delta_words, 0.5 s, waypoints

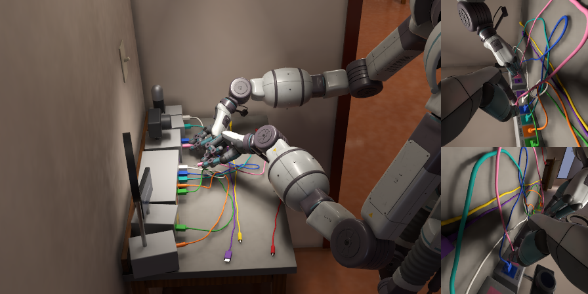R -133 1043 1528, -87 49 0, 10 18 -98, 0, tips 21 46 154, 24 70 156, 9 54 93. L -82 998 1361, -83 53 -15, 24 11 -96, 0, tips 19 -44 153, 24 -70 155, 9 -55 83. Base. Camera 1084, -2 57 82, 100 4 0

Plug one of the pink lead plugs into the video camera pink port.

R left 4 open 1t500508497i501491497m500500494 L right 0t501493498i501506498m500500500 B500500500
